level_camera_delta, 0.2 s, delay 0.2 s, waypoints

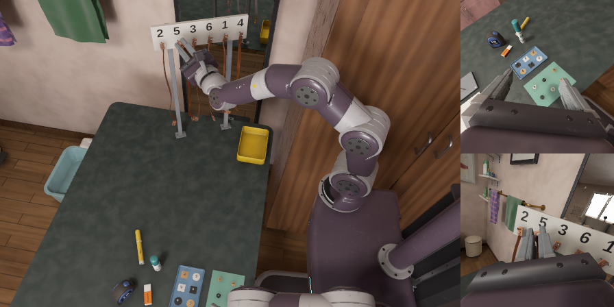R -114 661 831, -56 -9 82, 76 -44 47, 12. L 44 1049 204, -60 64 49, 78 32 54, 94. Camera 1181, 4 83 56, 100 -4 0

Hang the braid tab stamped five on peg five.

R495509509500500500488 L500500500500501500500
